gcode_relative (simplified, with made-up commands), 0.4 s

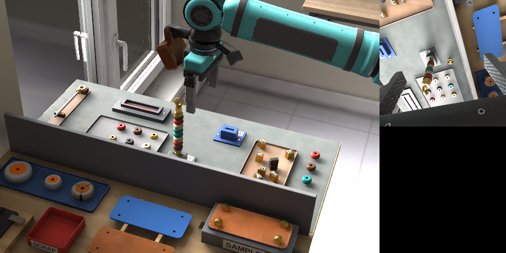R 652 132 300, 0 0 -100, 0 100 0, 110. Base. Camera 156 1239 1127, 34 -72 -60, -89 -45 3

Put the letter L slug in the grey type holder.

G91 G1 X-0.3 Y1.1 Z0.2
M100 (base) -0.3 -22.1 -0.9
